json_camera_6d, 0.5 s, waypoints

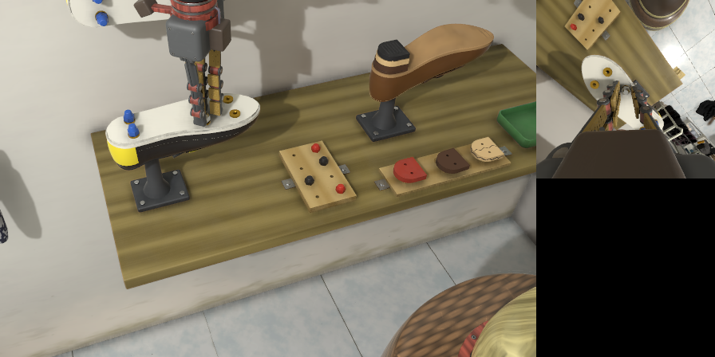R -103 -113 925, -1 69 73, -33 68 -65, 22. Camera 787, 1 -69 -72
{"arm": {"position": [-0.103, -0.113, 0.925], "rotation": [0.943, 0.249, -0.222, -0.334, 0.683, -0.649], "gripper": 0.022}}

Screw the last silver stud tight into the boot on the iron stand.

{"arm": {"position": [-0.104, -0.113, 0.924], "rotation": [0.908, -0.298, 0.293, 0.418, 0.664, -0.620], "gripper": 0.022}}
